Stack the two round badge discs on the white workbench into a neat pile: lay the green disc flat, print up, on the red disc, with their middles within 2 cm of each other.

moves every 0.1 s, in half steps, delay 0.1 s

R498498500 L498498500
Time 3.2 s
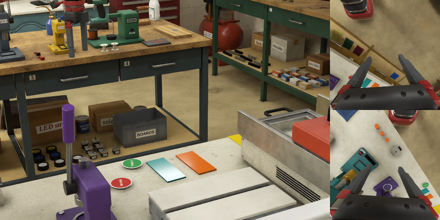C521 R380624533500600500535500594080e331562538 L424619682500600500535500594080e377557696

R498502500 L498502500
R498514500e504516501 L498514500e503516497
R496532499e504534499 L496532501e503534497
R496550499e502550500 L496550501e502550498
R498560500e502556500 L498560498e501554496
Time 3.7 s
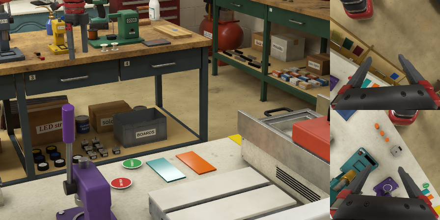C521 R380627533500600500535500594080e331565538 L424621683500600500535500594080e377559696

R498562500e502558502 L498562498e502558498
R498556500e504556501 L496556501e503558497
R496552501e504556499 L496552501e502556498
R496552501e504556501 L496552501e503554497
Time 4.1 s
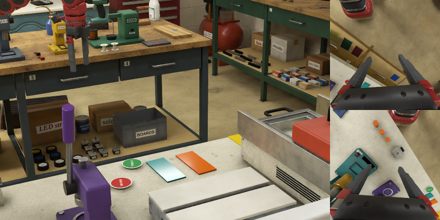C521 R380638533500600500535500594080e331575538 L424632682500600500535500594080e377569696

R496546501e504552499 L498546498e503550495
R498530498e506538499 L498530500e505536497
Le505518497
hold
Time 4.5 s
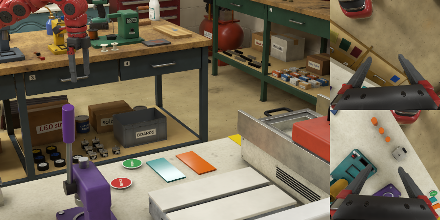C521 R380647533500600500535500594080e331584538 L424641682500600500535500594080e377578696

hold
hold
R498500500 L513502475491480496500
L529504446482458492500
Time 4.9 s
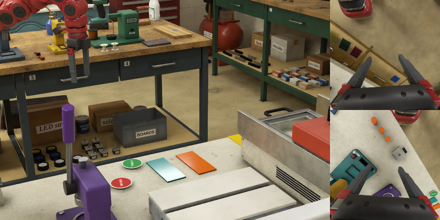C521 R380647533500600500535500594080e332585538 L424641683500600500535500594080e377579696

L544508420471438490500
L548508411466428493500
L551510407462424496500
Re503500497 L552508404459424499500e519528485
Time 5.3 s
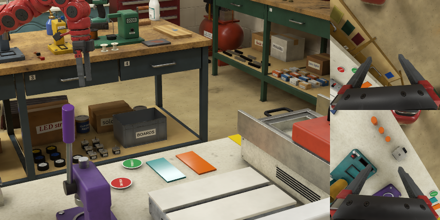C521 R380647533500600500535500594080e332585538 L431643671506599487505513599080e380583695

L548510405458424503500
Re503500497 L548510405457426508500e518538482
Re503500497 L546512405456426512500e521556477
Re503500497 L547514407454428514500e521560473
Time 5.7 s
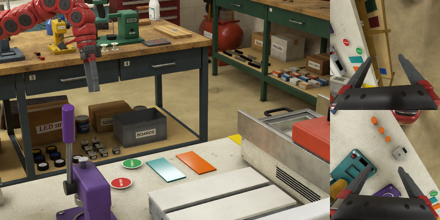C521 R380647533500600500535500594080e332585538 L440645655514594468461535585080e383587692

L546516412455428518500
L546518412455430520500
L546518414454430523500
L546520414454430525500
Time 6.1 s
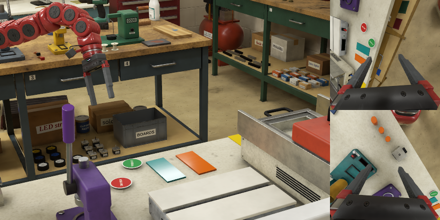C521 R380647533500600500535500594080e332585538 L448648639521585452426546549080e386596688

L545524416453432527500
L545528416453432529500
L544538420453434529500
L546544422453432529500
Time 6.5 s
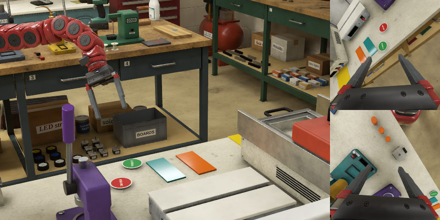C521 R380647533500600500535500594080e332585538 L457652624530575441408539502080e389601682

L546556424453432529500
L547566426455432529500
L543578435463436525500
L537582447471444517500
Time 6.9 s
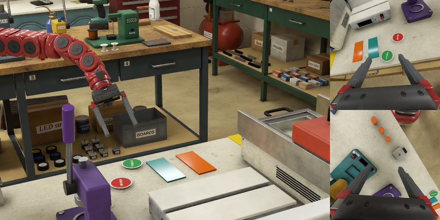C521 R380647533500600500535500594080e331585538 L465662610542564436411515457080e390608673

L529578463481456508500
L521562475490468502500
L510538488496480499500
L503518497500490498500
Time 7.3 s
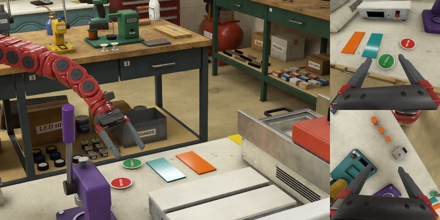C521 R380647533500600500535500594080e331585538 L471676602554559440426500433080e391617662

hold
hold
L496496501
hold
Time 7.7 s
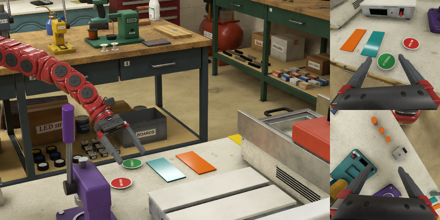C521 R380647533500600500535500594080e331585538 L472678602557559443429500430080e390619661

hold
L498506498
L499516496
L499520494
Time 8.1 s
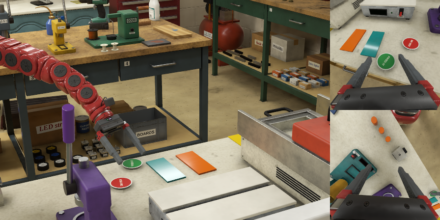C521 R380647533500600500535500594080e331585538 L472678602557559443429500430080e390619660

L497516497
L498506500
hold
hold
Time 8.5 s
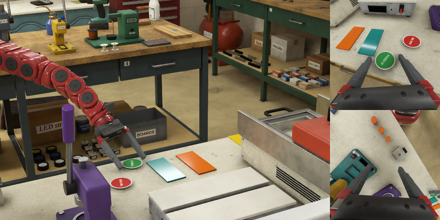C521 R380647533500600500535500594080e332585538 L472682601557559443429500430080e390622659

hold
L496496501500500500468
hold
hold
hold
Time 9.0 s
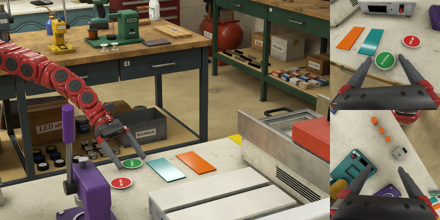C521 R380647533500600500535500594080e331585538 L472682601557559443429500430073e390622659

hold
L498498500
hold
hold
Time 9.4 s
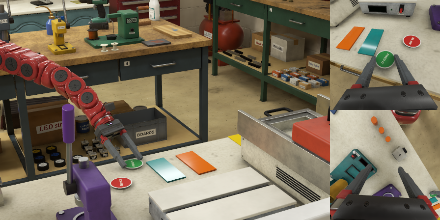C521 R380647533500600500535500594080e331585538 L472682601557559443429500429054e390622659

L497490497500500500490
L493476489
L492462473
L486456456
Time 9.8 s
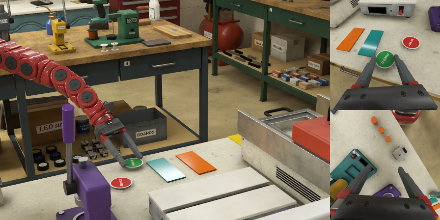C521 R380647533500600500535500594080e332585538 L472680599557559443429500429054e390621659

L481460435
L479466415
L478482404500498500500
L477500405
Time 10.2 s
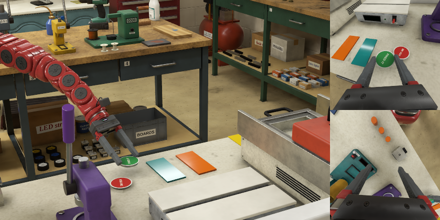C521 R380647533500600500535500594080e331585538 L469674588557559442429500430054e390613651

L482512420500496498500
L484522436
L488526458
L490526476
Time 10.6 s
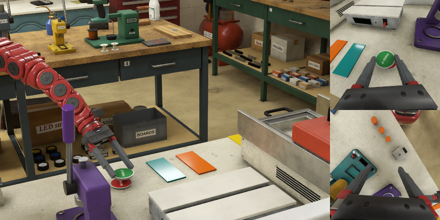C521 R380647532500600500535500594080e332585538 L467677574558559443430500429054e388614637

L494518491
hold
L497500503
hold
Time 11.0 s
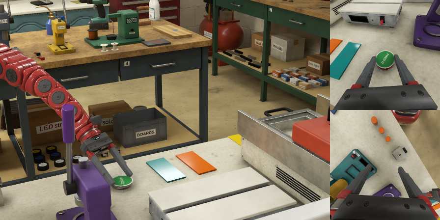C521 R380647532500600500535500594080e331585538 L466680571558558444430501428054e387618634

hold
hold
L496498501500500500518
hold
hold
L497498503
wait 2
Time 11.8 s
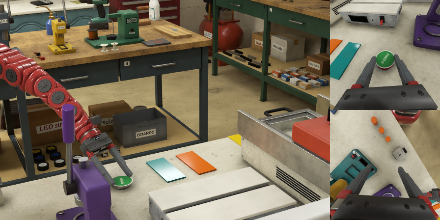C521 R380647533500600500535500594080e332585538 L466680571558558444430501429054e387618633

hold
hold
L497492503500500500508
L493476506498500502500
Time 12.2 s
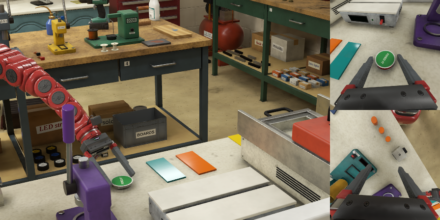C521 R380647532500600500535500594080e331585538 L466680571558559444430501429072e387618633

L490458508
L485440514498502502500
L480434519501504504500
L475430524501506506500
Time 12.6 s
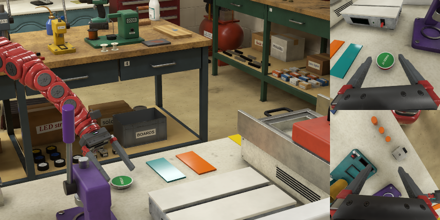C521 R380647532500600500535500594080e332585538 L465675572558559443430500429080e387612635

L474430528504506507500
L479432527501506506500
L483444524501506506500
L487464515501504504500
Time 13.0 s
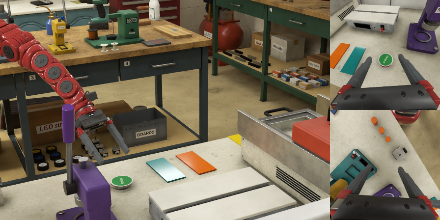C521 R380647532500600500535500594080e331585538 L461663576554562443428499430080e386598640

hold
hold
hold
hold
